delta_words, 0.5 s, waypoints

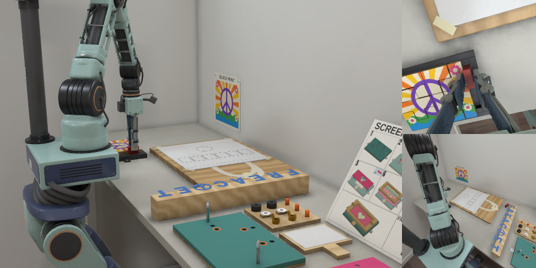R -260 531 1990, 0 100 0, 42 0 -91, 20. Base. Camera 586, 0 24 97, 100 1 0

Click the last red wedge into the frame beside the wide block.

R right 6 up 23 near 4 ccw 1 open 34 B500500500
